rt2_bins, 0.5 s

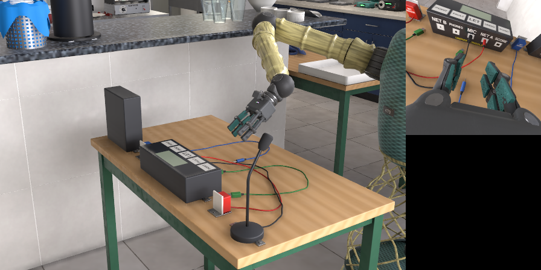R 752 -87 116, 78 17 -60, 21 -98 -1, 46. Base. Camera 1418 1517 731, -30 -89 -34, -95 32 -1

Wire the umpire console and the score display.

0 91 130 103 134 100 123 151 128 128 128
